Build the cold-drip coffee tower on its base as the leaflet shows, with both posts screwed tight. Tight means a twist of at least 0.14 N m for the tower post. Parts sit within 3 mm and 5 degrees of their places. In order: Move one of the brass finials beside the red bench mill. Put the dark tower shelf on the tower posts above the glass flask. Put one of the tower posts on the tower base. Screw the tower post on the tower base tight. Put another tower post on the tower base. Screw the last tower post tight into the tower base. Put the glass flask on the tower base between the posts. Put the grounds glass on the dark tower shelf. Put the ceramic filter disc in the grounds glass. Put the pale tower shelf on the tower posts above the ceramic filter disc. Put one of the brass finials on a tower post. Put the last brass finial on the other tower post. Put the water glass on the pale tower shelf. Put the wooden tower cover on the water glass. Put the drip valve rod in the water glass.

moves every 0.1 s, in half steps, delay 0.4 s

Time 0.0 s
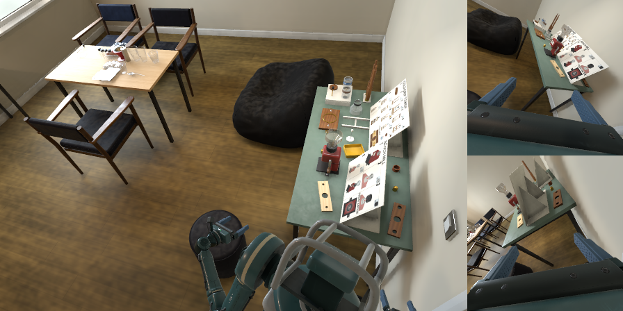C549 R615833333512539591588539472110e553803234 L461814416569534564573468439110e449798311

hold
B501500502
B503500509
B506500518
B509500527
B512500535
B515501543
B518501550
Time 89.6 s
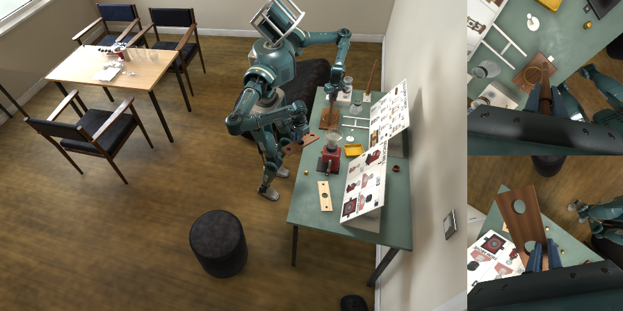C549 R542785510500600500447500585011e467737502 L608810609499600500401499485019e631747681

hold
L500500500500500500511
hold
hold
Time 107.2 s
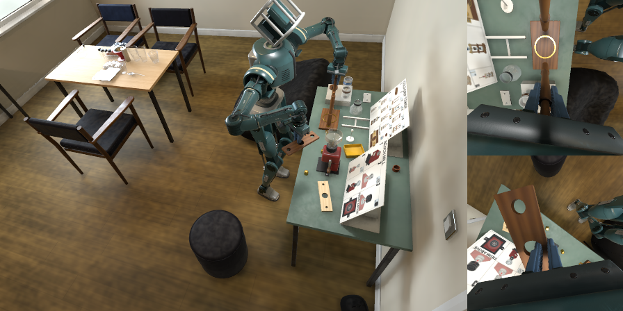C549 R542785510500600500447500585011e467738502 L619806645500600499415500553019e616747720

hold
hold
hold
L503504499
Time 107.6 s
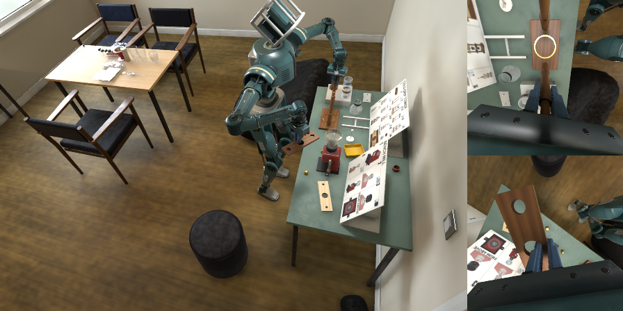C549 R542785510500600500447500585011e467738502 L619808645500600499415500553019e615747720

L503508499502500501500
hold
L501502503500506500500
L501502503500542500500
L502502501500582500500
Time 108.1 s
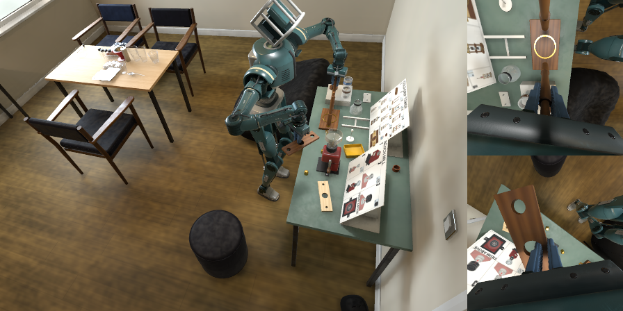C549 R542785510500600500447500585011e467738502 L619809645500600499415500553019e615747720

L502502501500600500500
L502502501500602500500
L502502501500602500500e502490501
L502502501500602500500
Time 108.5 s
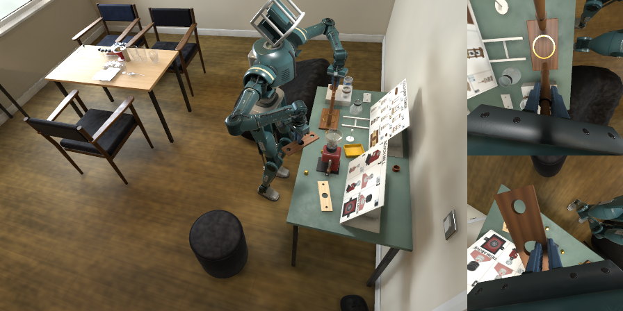C549 R542785510500600500447500585011e467738502 L620809645499600500423500564019e616748720

L502502501500602500500
L502502501500602500500
L502502501500602500500
L502502501500602500500
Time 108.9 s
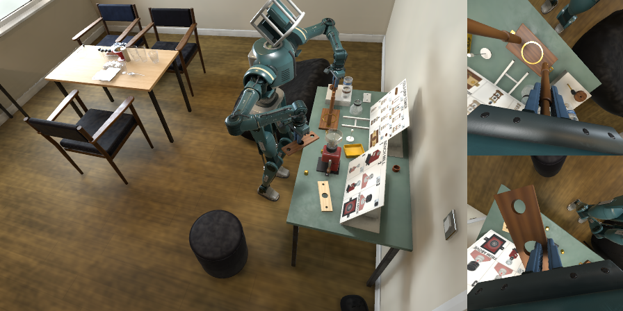C549 R542785510500600500447500585011e467738502 L619810645499600500490500599019e616747720

L502502501500602500500
L502502501500602500500
L500502500500602500500e503490499
L500502500500602500500
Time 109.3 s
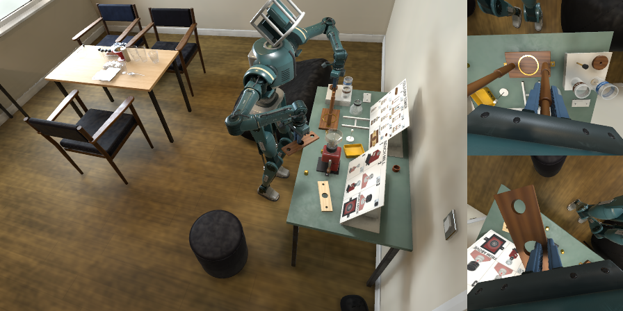C549 R542785510500600500447500585011e467738502 L620810645499600500563501578019e616747720

L500502500500602500500
L500502500500602500500
L500502500500602500500
L500502500500602500500
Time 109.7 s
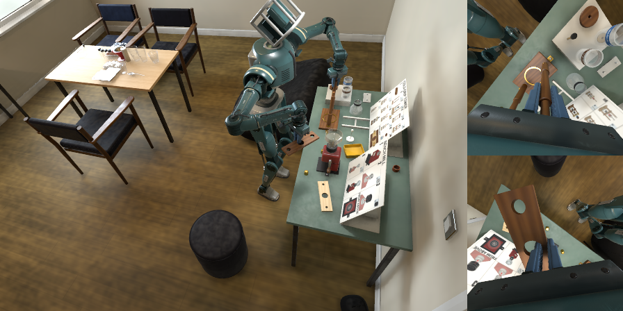C549 R542785510500600500447500585011e467738502 L620810645499600500599501511019e616746719

L500502500500602500500
L500502500500602500500
L500502500500602500500
L500502500500602500500e502490501
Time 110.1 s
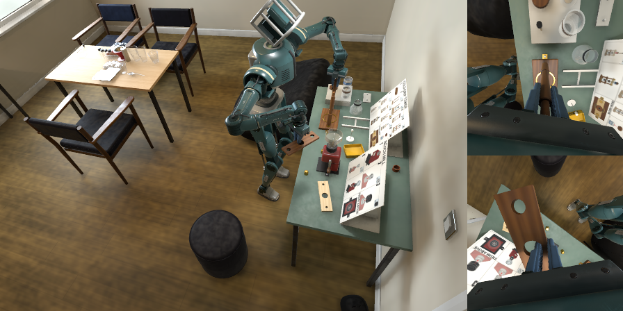C549 R542785510500600500447500585011e467738502 L620810645499600500578501438019e616745719

L500502500500602500500
L500502500500602500500
L499502502500602500500
L501502503500602500500
